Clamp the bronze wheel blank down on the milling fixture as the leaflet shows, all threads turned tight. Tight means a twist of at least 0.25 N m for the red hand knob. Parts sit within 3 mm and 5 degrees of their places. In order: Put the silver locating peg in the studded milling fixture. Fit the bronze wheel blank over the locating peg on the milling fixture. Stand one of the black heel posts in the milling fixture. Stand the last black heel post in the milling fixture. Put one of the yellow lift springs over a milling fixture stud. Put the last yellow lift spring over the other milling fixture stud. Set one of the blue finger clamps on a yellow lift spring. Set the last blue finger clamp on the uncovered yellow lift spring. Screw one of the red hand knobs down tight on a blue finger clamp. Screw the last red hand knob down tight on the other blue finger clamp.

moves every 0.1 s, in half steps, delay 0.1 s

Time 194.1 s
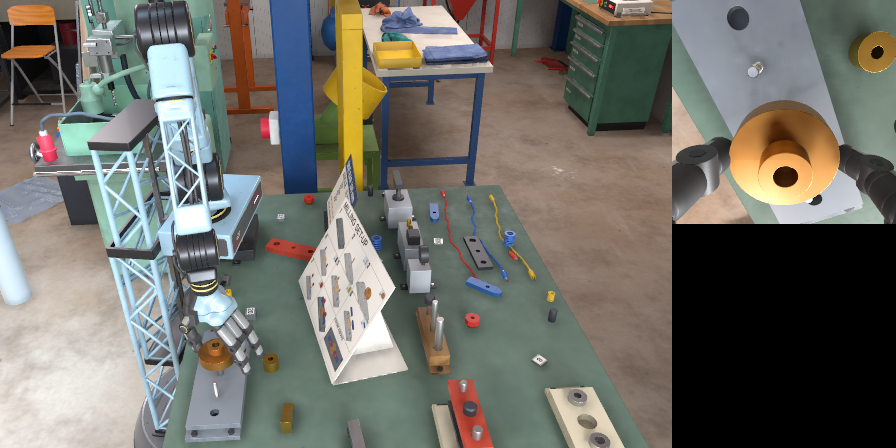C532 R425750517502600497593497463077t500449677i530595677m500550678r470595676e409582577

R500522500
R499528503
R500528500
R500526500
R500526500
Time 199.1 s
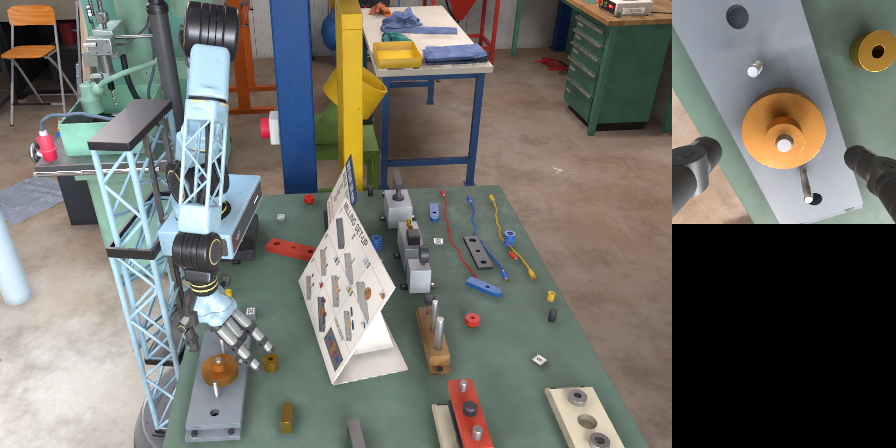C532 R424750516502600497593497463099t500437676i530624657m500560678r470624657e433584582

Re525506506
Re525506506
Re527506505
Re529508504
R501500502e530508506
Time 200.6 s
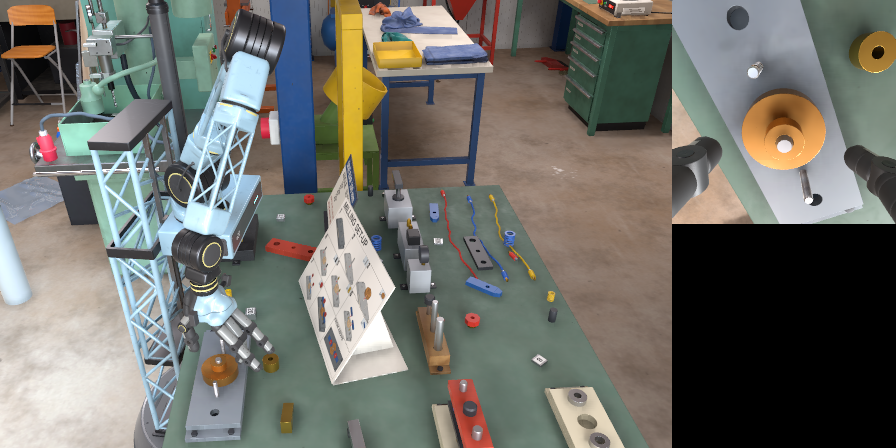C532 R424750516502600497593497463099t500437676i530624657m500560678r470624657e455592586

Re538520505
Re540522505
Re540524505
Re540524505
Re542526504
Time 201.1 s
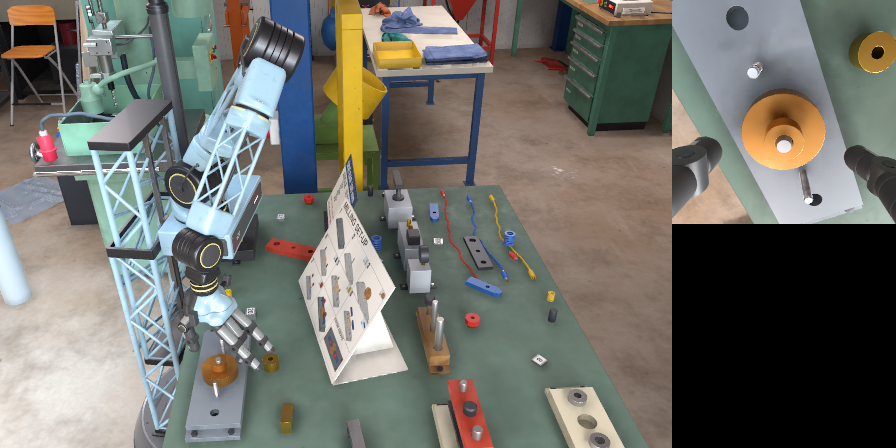C532 R424750516502600497593497463099t500437676i530624657m500560678r470624657e465597587

Re543528506
Re543532506
Re543532506
Re544534503
Re544536503
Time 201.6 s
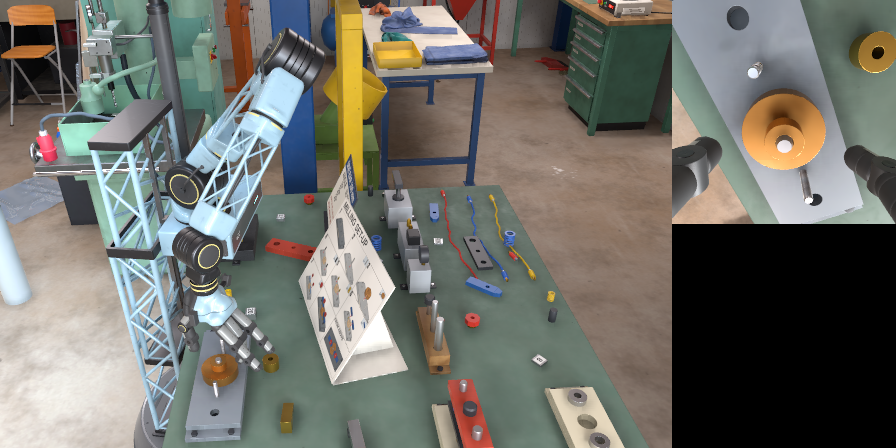C532 R424750516502600497593497463099t500437676i530624657m500560678r470624657e476604588

Re544538503
Re544540503
Re544542503
R500500500e544546503
Re544548503
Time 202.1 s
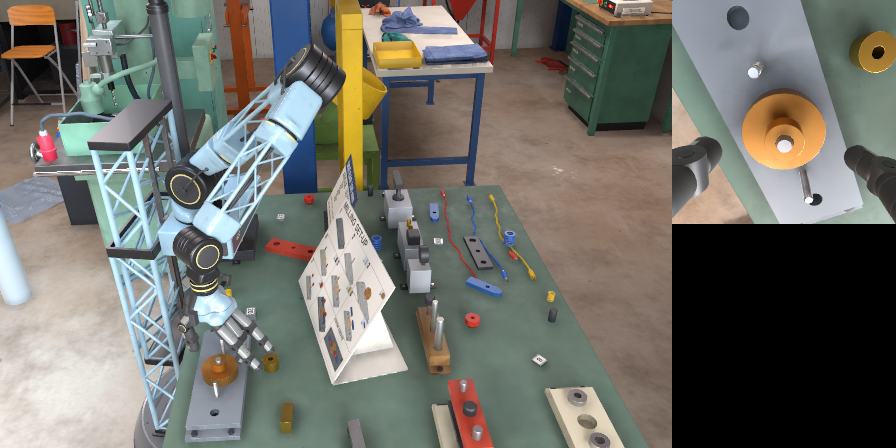C532 R424750516502600497593497463099t500437676i530624657m500560678r470624657e487614589

Re543548501
Re540550500
Re540552500
Re539554501
R501498502t500501500m500499500e535552502
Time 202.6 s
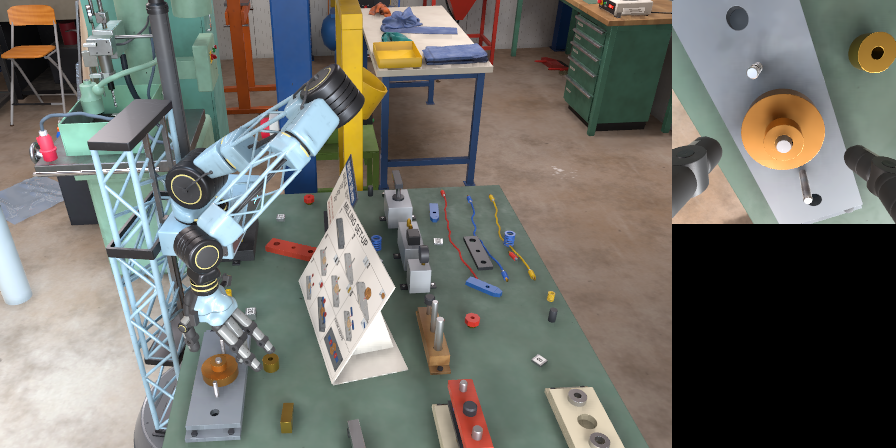C532 R424750516502600497593497463099t500437676i530624657m500560678r470624657e497627590

R507486512500498500500t500504500m500496500e525528521
R517468528t500508500m500492500e513496546
R529448551502498499500t500510500m500490500e508470580
R535438568502498499500t500509500m500489500e505464607
R541436577502496499500t500507500m500488500e515482622
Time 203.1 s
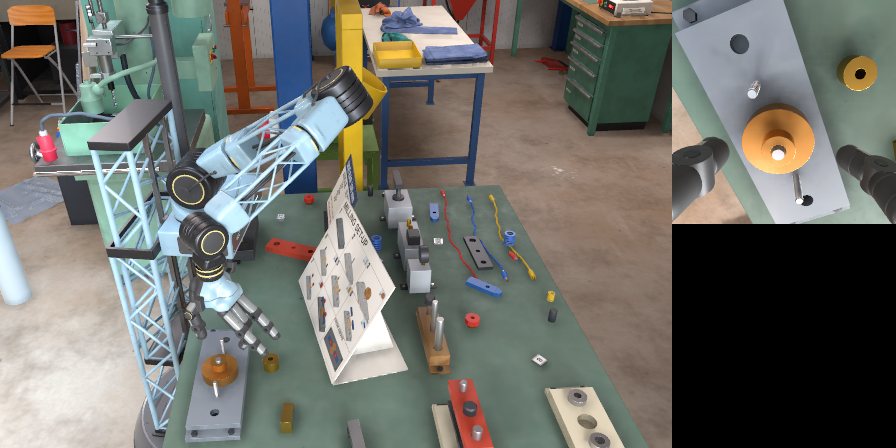C532 R430739527502600497594497465078t500447676i530624657m500549678r470624658e501626605

R544440580t500506500m500488500e519498627
R544442580502496499500t500507500m500488500e515500629
R544444580502496499500t500510500m500488500e503496631
R542446581502496499500t500511500m500488500e495498632
R542450580t500512500m500494500e488504632
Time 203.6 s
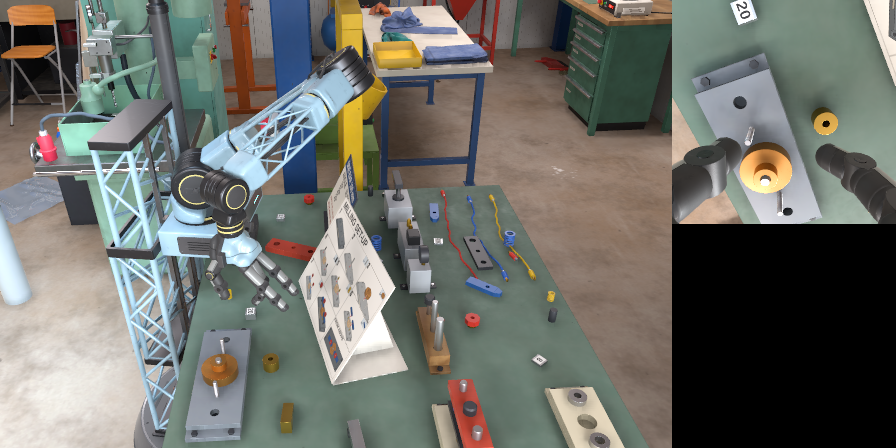C532 R441724547503600496595496468049t500458676i530624657m500531678r470624658e503625638

R543452582503496501500t500512500m500495500e484510631
R543452584t500508500m500499500e482518632
R547452587502496499500t500506498i500498502m500487496r500499501e476526634
R547454589502496499500t500502500i500501500m500497500r500501499e470534634
R549454593504494499500t500504500e466540634
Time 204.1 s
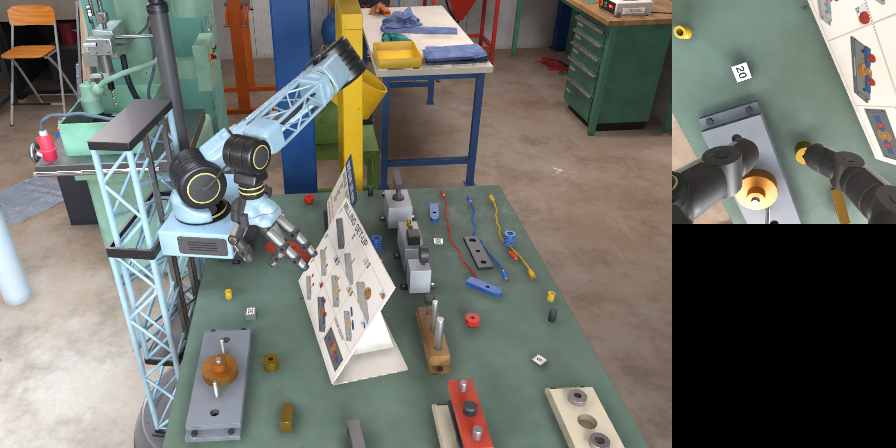C532 R451714566503600496596496471030t500468675i530624657m500522676r470624658e498631672

R549454595t500506499i500498502m500494499r500499500e458544630
R551456599503496501500t500500501i500499500m500502500r500501499e449550629
R551458600502494499500t500501500i500501499m500501500e443554625
R552460602502494499500i500503497m500505501r500505496e439556618
R552464602504494499500t500501500e435556609
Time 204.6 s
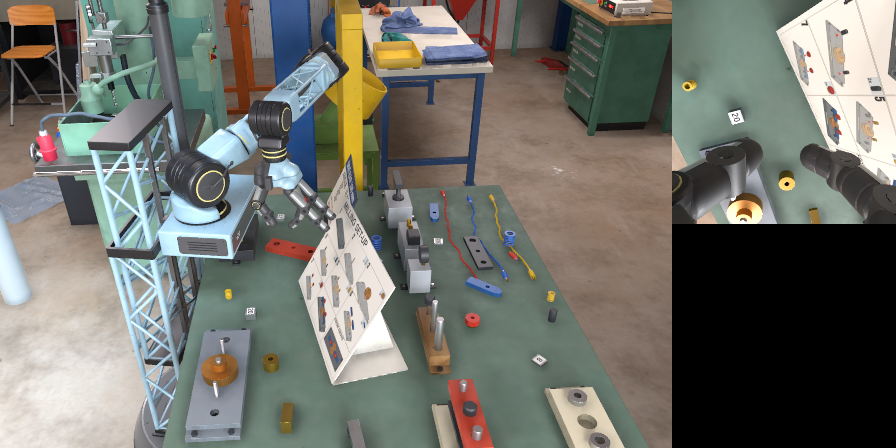C532 R465702593504600497597496476031t500471676i530622660m500525678r470624658e485645705

R552466602r500502498e434558599
R553470604504494499500e433560590
R553472604502494499500e430562583
R553474604502494499500e431560574
R553476606502494499500e431556563
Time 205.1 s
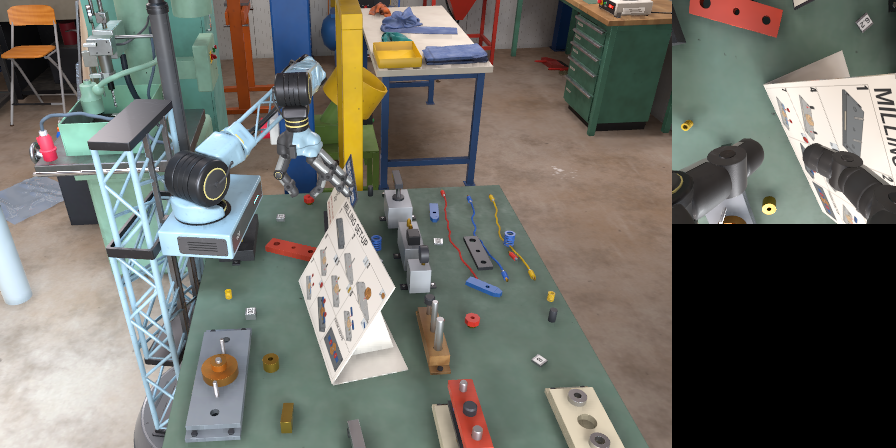C532 R476695616504600497598495480031t500472676i530622659m500526678r470625657e467661728

R554480608504494499500e435554556
R553482606504494499500e439554550
R551486605e435540543
R551490600502496499500e407498542
R550494601504494499500e377456542
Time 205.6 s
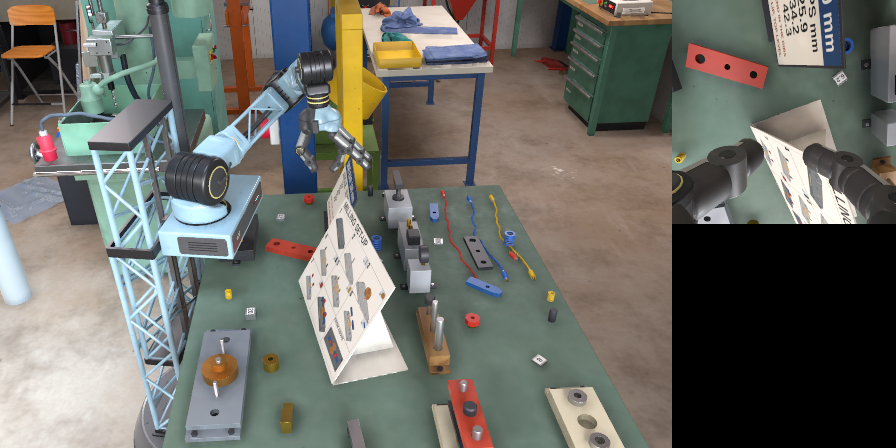C532 R491691645504600497599496485031t500472676i530622659m500526678r470625657e449672741

R551494605504494499500e363430533
R552498607502496499500e364422519
R554502608501496497500e371420508
R555504610501494497500e391426499
R553508611501494497500e422452496
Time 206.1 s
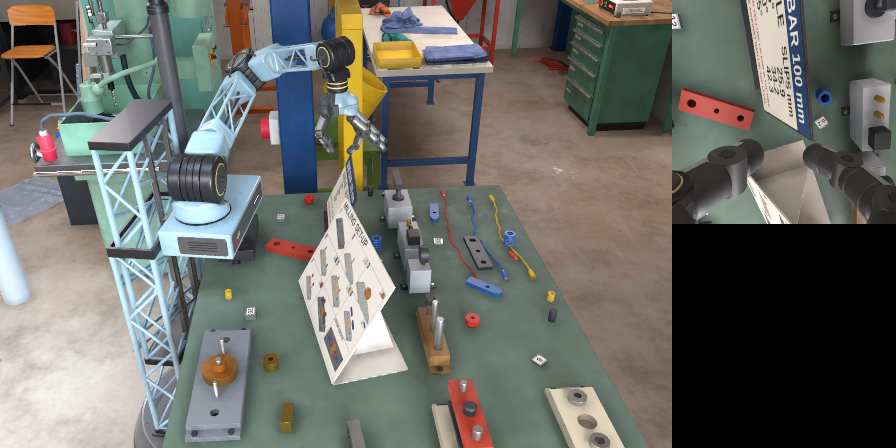C532 R503691671503600498599497489031t500472676i530622659m500526678r470625657e419655745

R555512610501496497500e440462494
R555518610502496495500e461486499
R552520609503496497500e479508506
R551526607501496497500e496530512
R552532609501496497500e502534512
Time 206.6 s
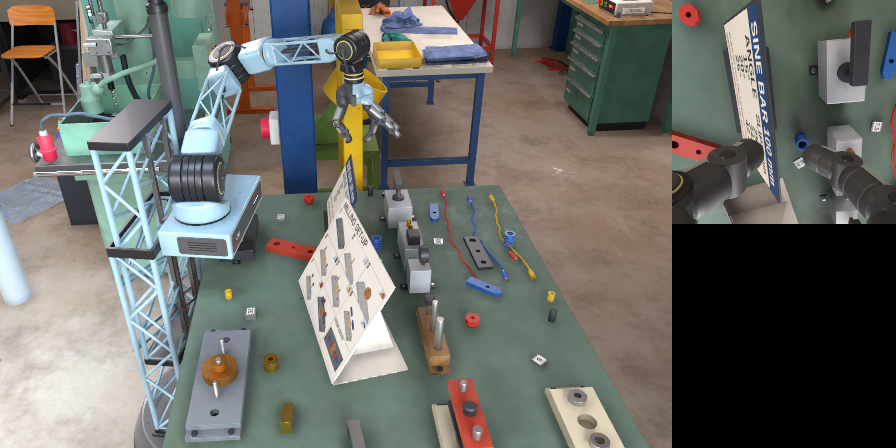C532 R516696698504600498600496492031t500472676i530622659m500526678r470625657e411653746

R549534606503496497500e506534511
R548540604504496499500e510534509
R550544603e512532509
R546550598502496499500e513532508
R542552587e513534508
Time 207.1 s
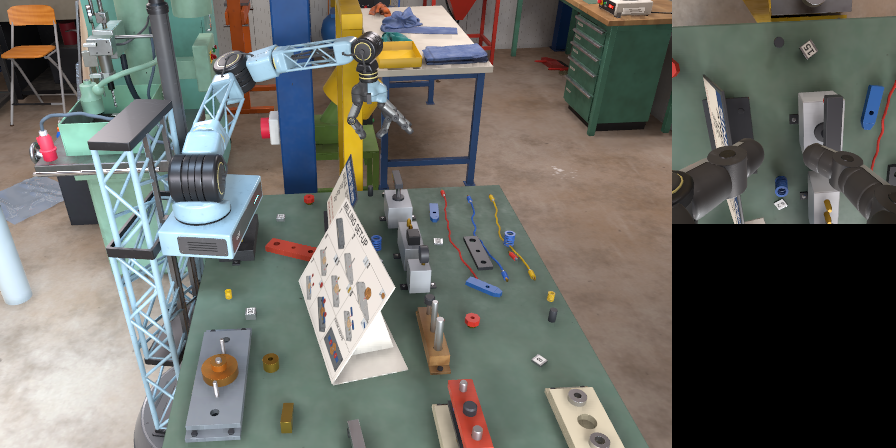C532 R527706724505600498600495495031t500472676i530622659m500526678r470625657e413662749

R533548569e511532507
R523544545e508526505
R512530521e501516504
R505516507
hold
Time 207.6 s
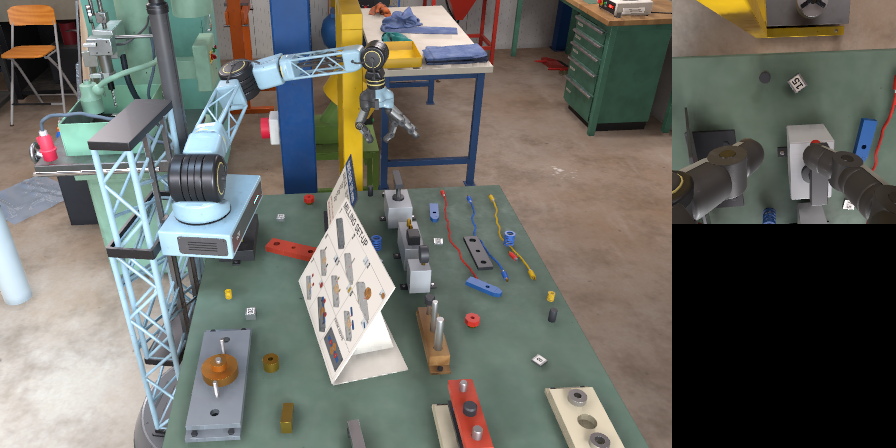C532 R531714732505600499600495496031t500472676i530622659m500526678r470625657e416667750

hold
hold
hold
Re491468493
Re486442486
Re484424480
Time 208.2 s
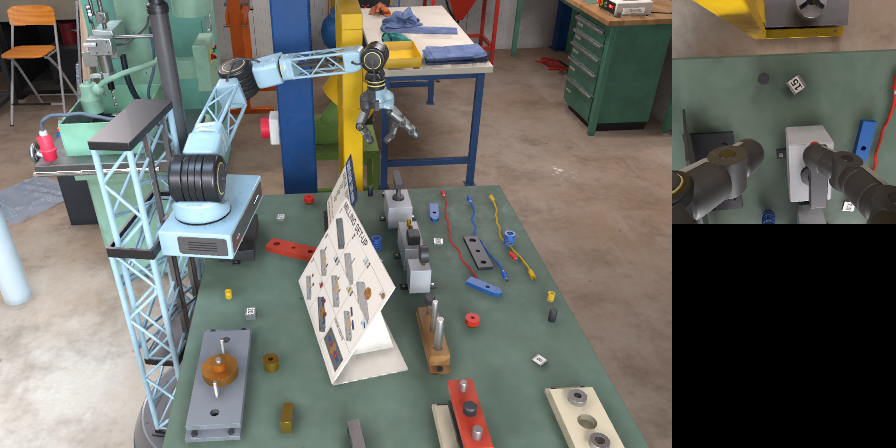C532 R531714732505600500600495495031t500472676i530622659m500526678r470625657e414662748

Re486428479
R502498499499498498500e489428476
Re490430474
Re494430470
Re493430469
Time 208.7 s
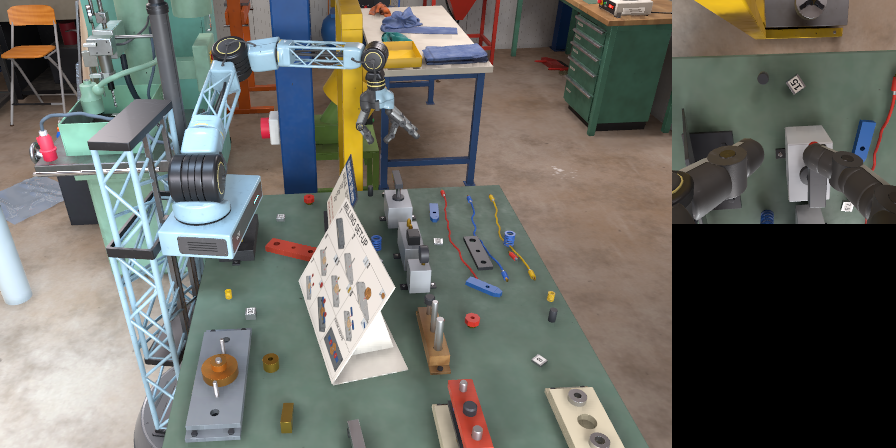C532 R531714732505600500600495496031t500472676i530622659m500526678r470625657e412644742

Re498432467
Re502434465
Re503436463
Re505440462
Re507442461
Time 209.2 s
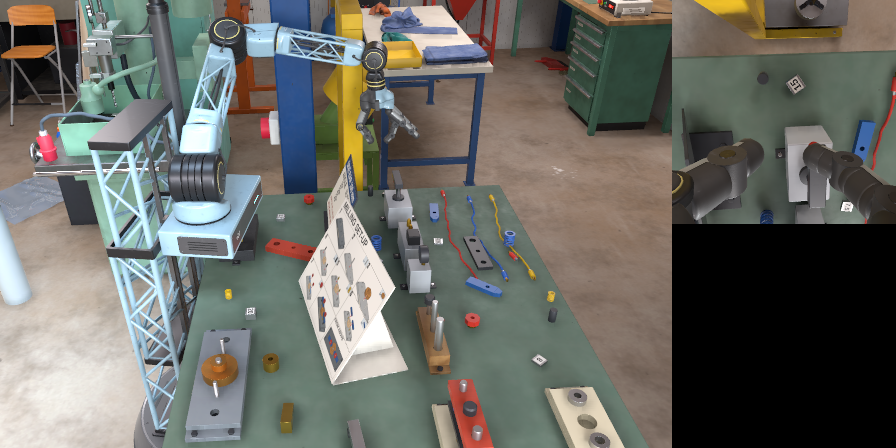C532 R531714732505600499600495496031t500472676i530622659m500526678r470625657e413628733

Re511444460
Re512444457
Re512448457
Re514450457
Re516454456
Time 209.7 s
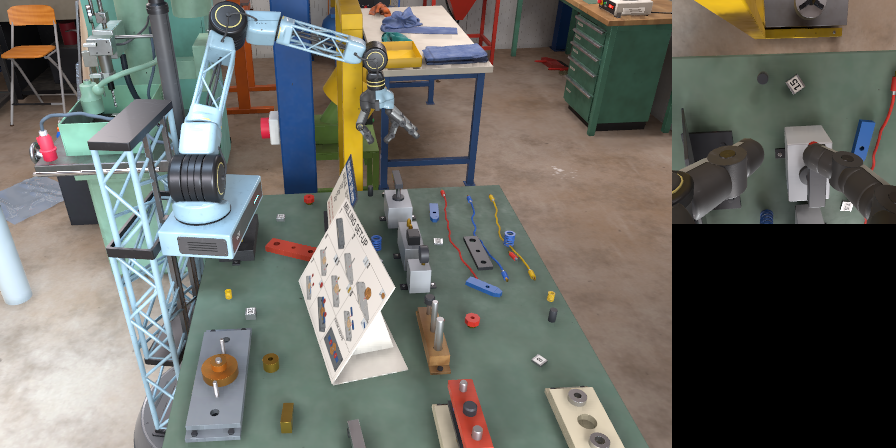C532 R531714732505600499600495496031t500472676i530622659m500526678r470625657e416614723

Re518456455
Re518458457
Re520460456
Re520464456
R501500497e520466456
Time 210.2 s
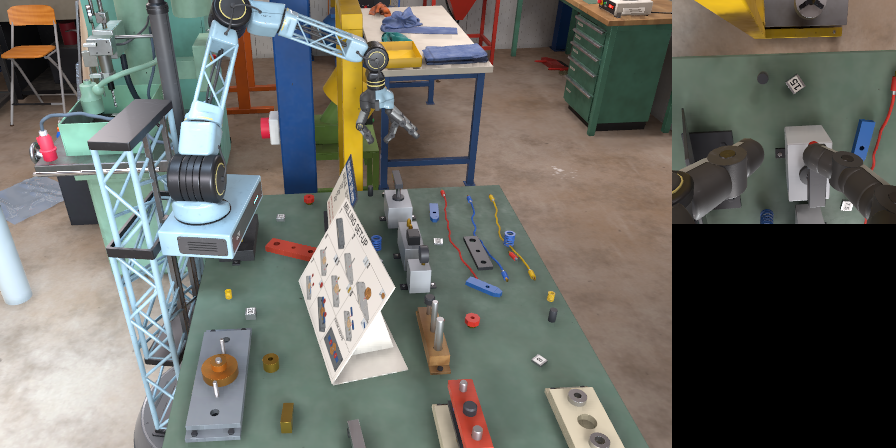C532 R531714732505600499600495496031t500472676i530622659m500526678r470625657e421604712

Re521468458
Re521470458
Re521472458
Re522474460
Re522476460
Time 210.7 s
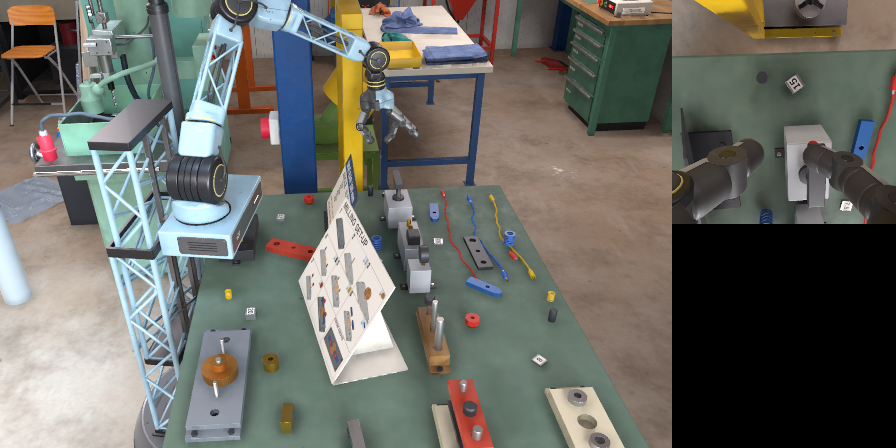C532 R531714731506600499600494497031t500472676i530622659m500526678r470625657e426597702

Re522478460
Re522482462
R500498500e521482465
Re521484465
Re523484464
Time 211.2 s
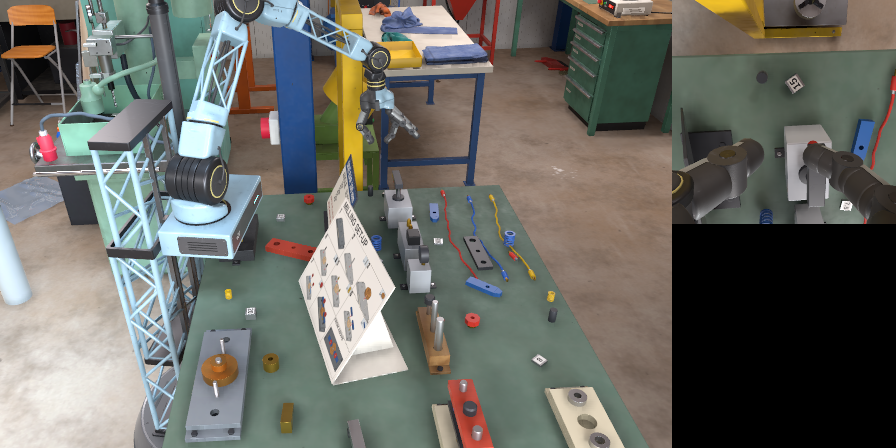C532 R531714732506600499600494497031t500472676i530622659m500526678r470625657e431592693

Re521486465
Re522488467
Re522490467
Re522490467
Re521490469
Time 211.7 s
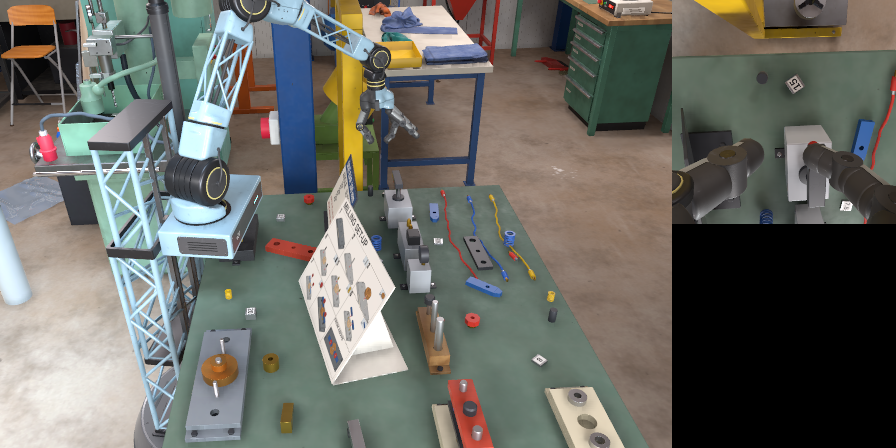C532 R531714732506600499600494497031t500472676i530622659m500526678r470625657e437590684

Re521492471
hold
R500500500502502499500
hold
hold
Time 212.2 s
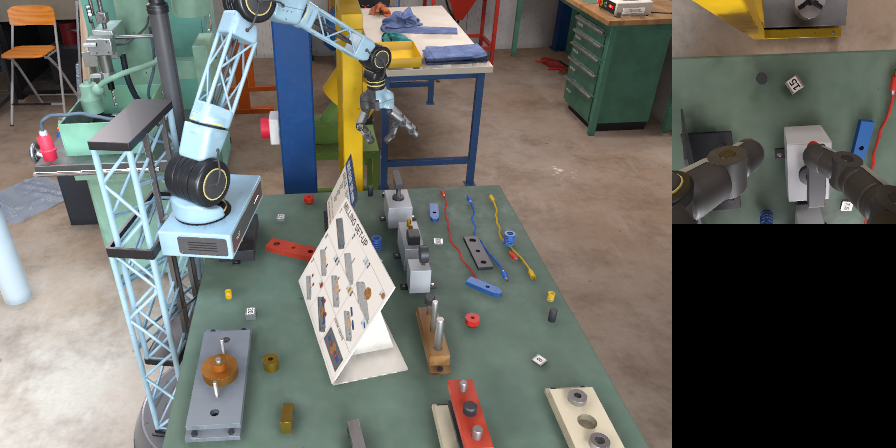C532 R531714732506600500600494496031t500472676i530622659m500526678r470625657e439588681

hold
hold
R495516493501474502500
R492534490501450502500
R489544493499434503500
R487542505500430500500
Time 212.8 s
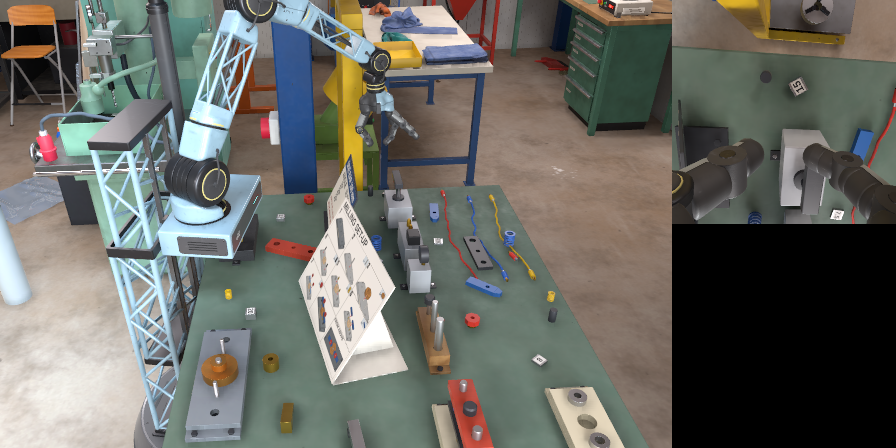C532 R530718731505600501598495517031t500472676i530622659m500526678r470625657e442589679

R482538515500428500500
R484534521500430500500
R482534528500430500500
R482538532499432498500
R484540527499448498500
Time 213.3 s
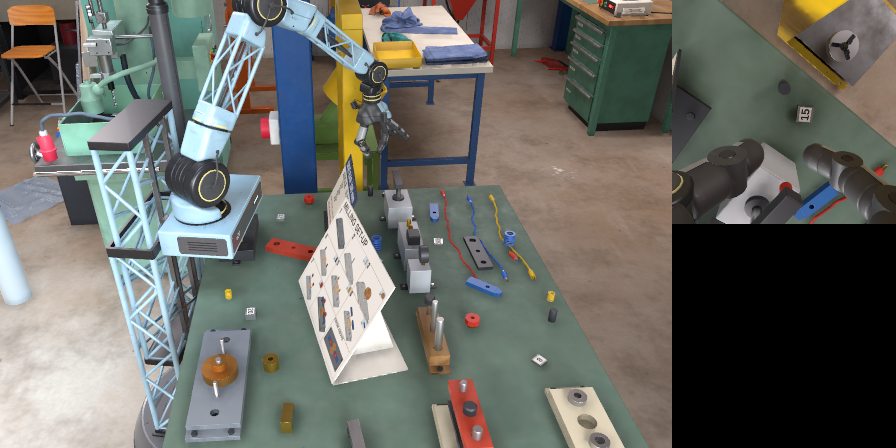C532 R525729736503600503566495575031t500472676i530622659m500526678r470625657e449591678

R488536519502466499500
R493524509
R499510503500494500500
R500500500500500500500
R500498500
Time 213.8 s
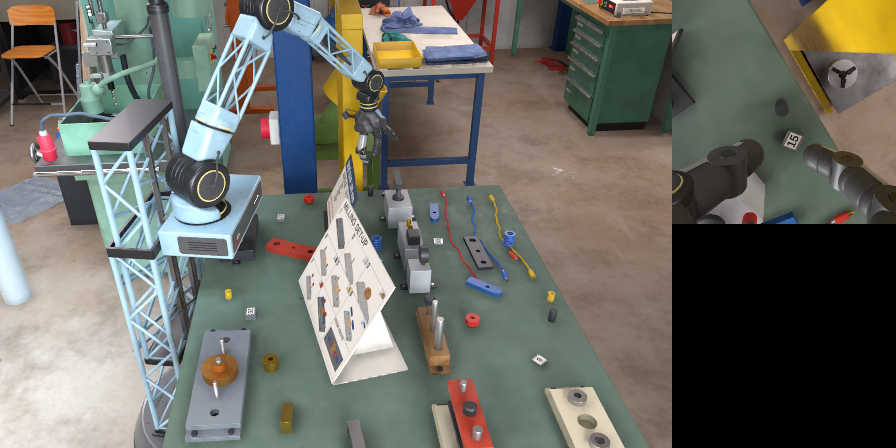C532 R524734739503600504553495585031t500472676i530622659m500526678r470625657e451593679

hold
hold
R499526503
R499558503
R499588503
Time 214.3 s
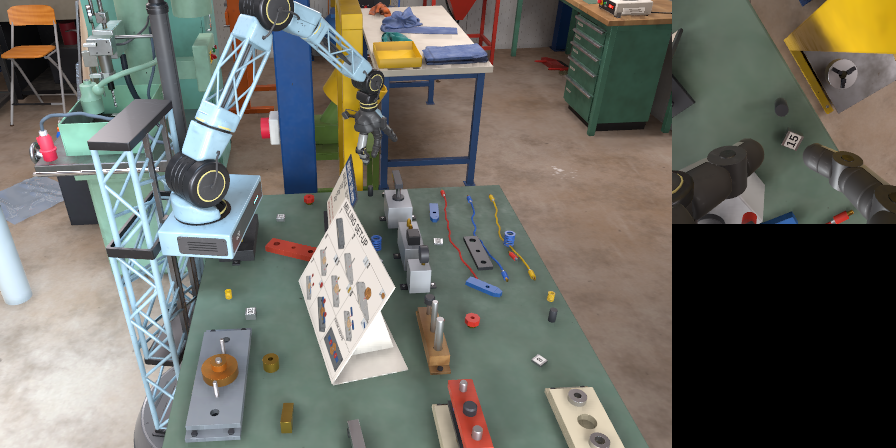C532 R524737739503600504553495584031t500472676i530622659m500526678r470625657e453595681

R501594502
R500588500
R502576499t500501500i500503497m500499500
R500560500t500505500m500496500
R500548500e514524521
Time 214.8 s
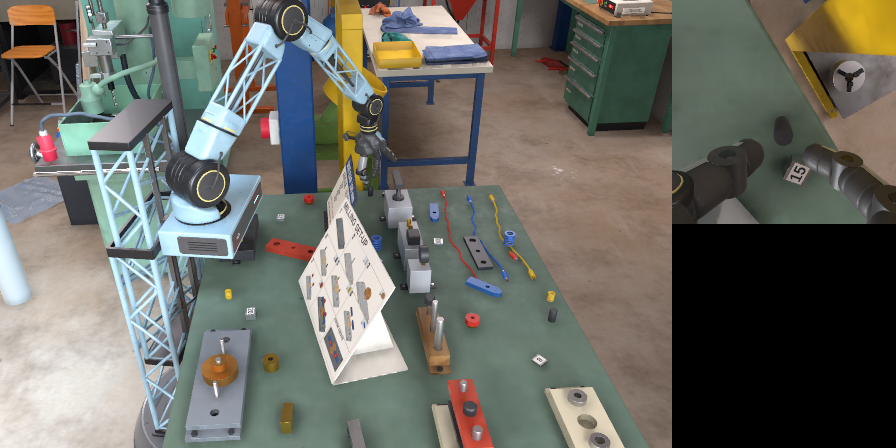C532 R524758740502600504553495584030t500472676i530622659m500525678r470625657e462604688

R500532500t500505500i500503497m500496500
R499522498t500505500m500496500
R499510498t500505500m500496500
Rt500505500m500496500
Rt500501500m500501500
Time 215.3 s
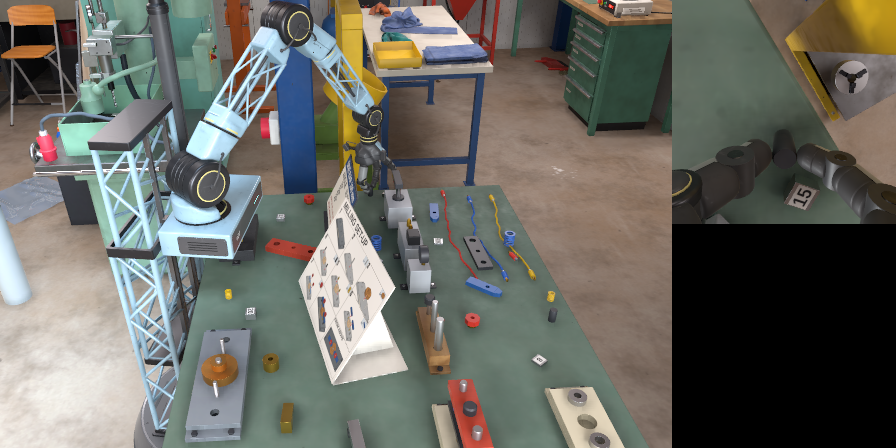C532 R524765740503600504553495584018t500479676i530621660m500520678r470625657e463607690

R500498500t500503499i500503497m500494498r500498502
R500496500t500507497i500499501m500487495r500493506
R500492500t500510496i500495504m500481493
R500476500t500510496i500493506m500483494r500493506
R500462500t500511496i500492506r500492506
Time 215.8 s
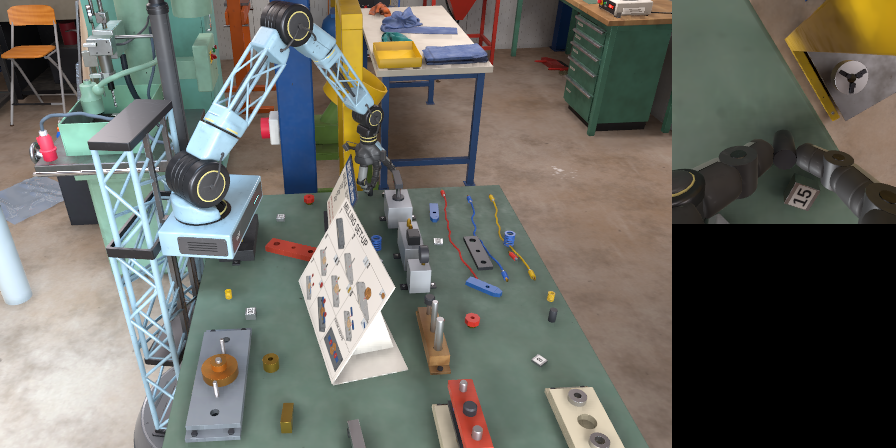C532 R524763740503600504553495584014t500480676i530617664m500518677r470618662e463606689

R500454500i500493505r500492506
R499458498i500495503r500492506
R499474498i500499501r500492505
R500488500
Ri500503498r500497502
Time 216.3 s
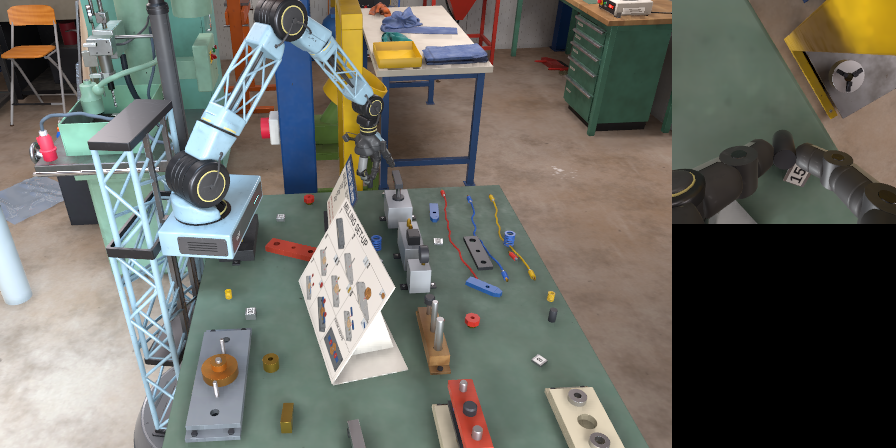C532 R524755739503600504553495584014t500480676i530606672m500518678r470606671e459602686

Rr500496502
hold
R500486494r500498501
R503466486r500497501
R510442464
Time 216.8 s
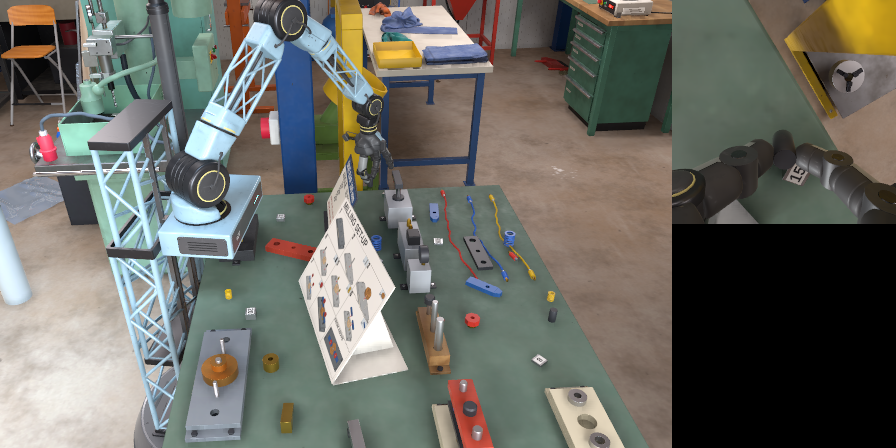C532 R524754739503600504553495584014t500480676i530605672m500518678r470603673e458600685

R517430441500502500500
R523428417r500496502
R525428406500504500500r500495502
R525432399
R522434396
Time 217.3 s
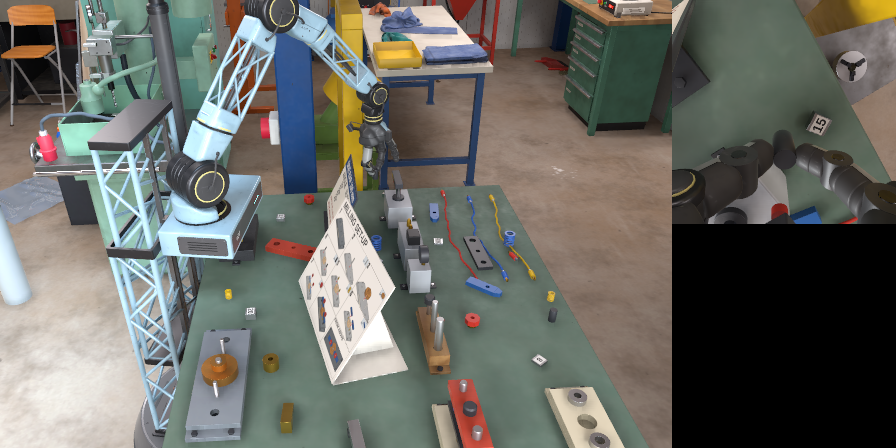C532 R529737722503600505555494583014t500480676i530605672m500518678r470596676e453590669

R521440394498502501500
R521440393498504501500e472470446
R519442393e471472449
R516444392498504501500e471474449
R515446390e471478449
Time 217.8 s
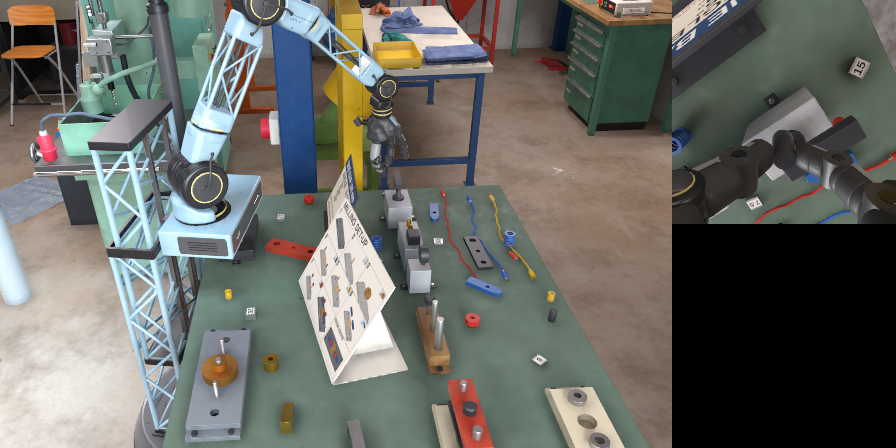C532 R534720693504600504557494582014t500480676i530605672m500518678r470595676e446582654

R512450387499504503500e472480453
R512450387
R510450386500504500500
R508452387
R503454386498504501500
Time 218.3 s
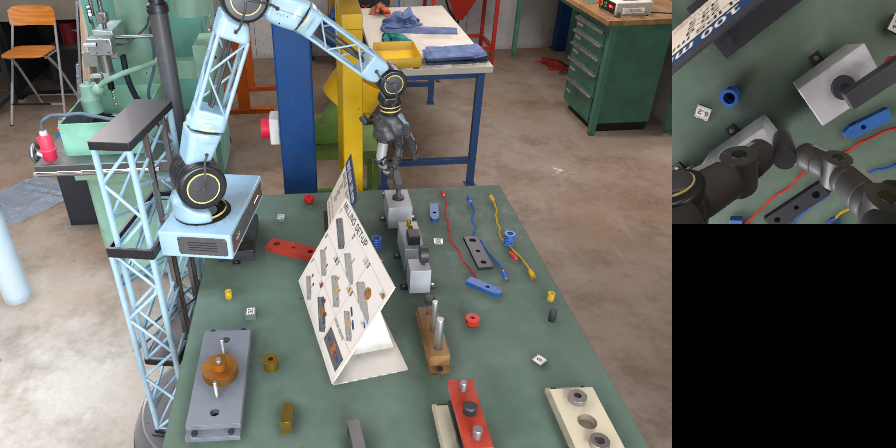C532 R537709668503600505559494581014t500480676i530605672m500518678r470595676e438577642

R501458385498504501500
R501460385498504501500
R498468407
R499482449
hold
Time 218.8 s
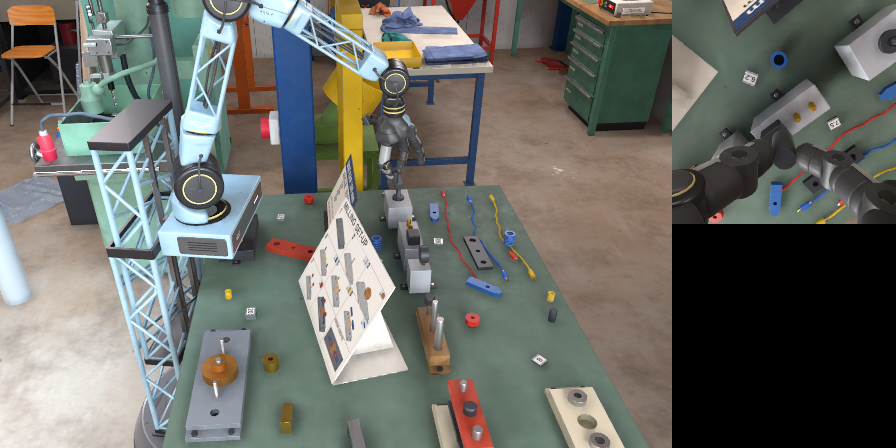C532 R537700641503600505561494579014t500480676i530605672m500518678r470595676e433575635

hold
hold
R501492480500502500500
R501486457
R502480423500502500500
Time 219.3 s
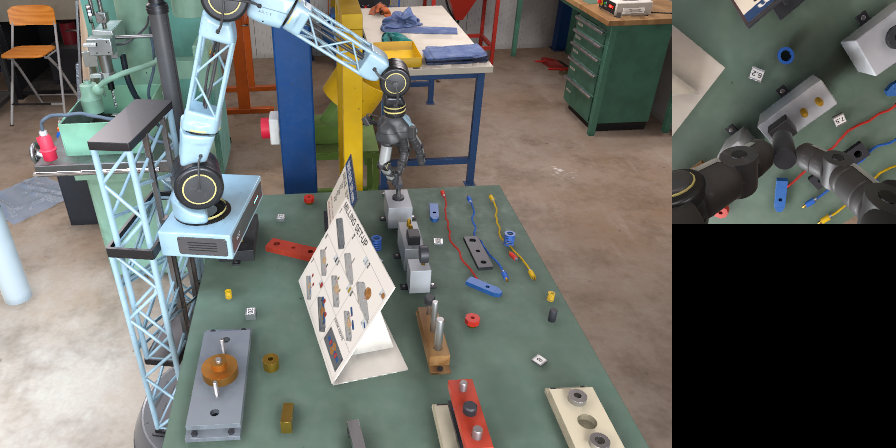C532 R537699639503600504561495579014t500481676i530605672m500518678r470595676e433574634

R498480401500502500500
R493478388500504500500
R487478383500504500500
R482478381498504501500
R476482381498504501500
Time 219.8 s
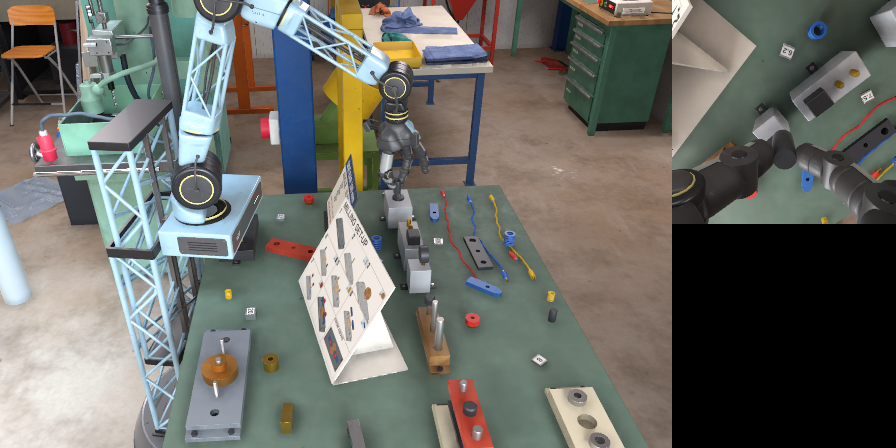C532 R535693611503600504563495577014t500481676i530605672m500518678r470595676e430574629

R470482383
R467482384500504500500
R463484386
R459490387498504501500
R455492389498504501500
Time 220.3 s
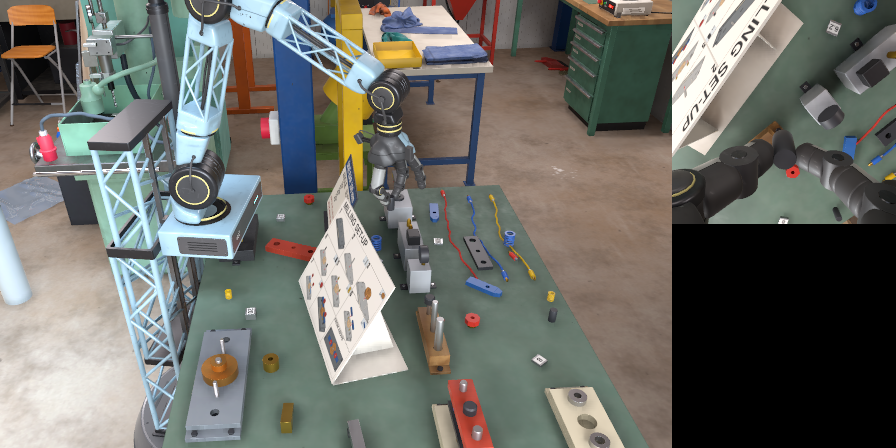C532 R528690585503600505565494576014t500481676i530605672m500518678r470595676e428573623

R450496391498506501500
R446500392e500500487
R440504394498504501500
R437508397498504501500
R432512399498506501500
